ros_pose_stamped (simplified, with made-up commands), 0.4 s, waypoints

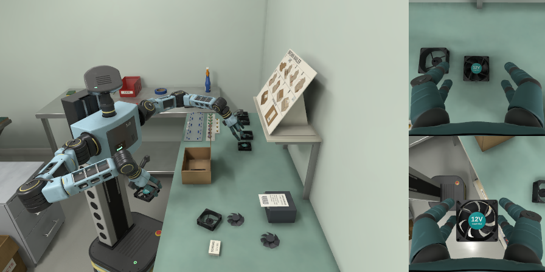R 379 -168 945, 0 47 -88, 100 0 0, 76, tips 19 -46 131, 19 46 131, -19 46 132, -19 -46 132. L 541 510 904, 52 23 -82, 41 -91 0, 94, tips 19 55 131, 19 -55 131, -19 -56 131, -19 55 131. Base. Camera 1016 -862 1698, -40 77 -49, 89 45 -3
right_pose: {position: {x: 0.3789, y: -0.1677, z: 0.9447}, orientation: {x: -0.686, y: -0.686, z: -0.170, w: 0.173}}
right_gripper: {position: 0.0755}
right_thumb: {thumb_x: 0.0187, thumb_y: -0.0458, thumb_z: 0.1310}
right_index: {index_x: 0.0186, index_y: 0.0459, index_z: 0.1312}
right_middle: {middle_x: -0.0186, middle_y: 0.0458, middle_z: 0.1322}
right_ring: {ring_x: -0.0186, ring_y: -0.0456, ring_z: 0.1319}
left_pose: {position: {x: 0.5414, y: 0.5100, z: 0.9038}, orientation: {x: -0.933, y: -0.198, z: -0.293, w: 0.061}}
left_gripper: {position: 0.0942}
left_thumb: {thumb_x: 0.0187, thumb_y: 0.0553, thumb_z: 0.1312}
left_index: {index_x: 0.0186, index_y: -0.0551, index_z: 0.1313}
left_middle: {middle_x: -0.0186, middle_y: -0.0556, middle_z: 0.1311}
left_ring: {ring_x: -0.0186, ring_y: 0.0555, ring_z: 0.1309}
base: {forward: 0.0000, left: 0.0000, turn_left: 0.000}

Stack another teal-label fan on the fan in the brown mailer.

right_pose: {position: {x: 0.3790, y: -0.1675, z: 0.9448}, orientation: {x: -0.686, y: -0.686, z: -0.170, w: 0.172}}
right_gripper: {position: 0.0754}
right_thumb: {thumb_x: 0.0187, thumb_y: -0.0457, thumb_z: 0.1310}
right_index: {index_x: 0.0186, index_y: 0.0458, index_z: 0.1315}
right_middle: {middle_x: -0.0186, middle_y: 0.0331, middle_z: 0.1322}
right_ring: {ring_x: -0.0186, ring_y: -0.0314, ring_z: 0.1319}
left_pose: {position: {x: 0.5761, y: 0.5283, z: 0.8263}, orientation: {x: -0.933, y: -0.198, z: -0.293, w: 0.061}}
left_gripper: {position: 0.0913}
left_thumb: {thumb_x: 0.0187, thumb_y: 0.0542, thumb_z: 0.1312}
left_index: {index_x: 0.0186, index_y: -0.0541, index_z: 0.1313}
left_middle: {middle_x: -0.0186, middle_y: -0.0545, middle_z: 0.1311}
left_ring: {ring_x: -0.0186, ring_y: 0.0542, ring_z: 0.1309}
base: {forward: 0.0001, left: -0.0001, turn_left: 0.000}
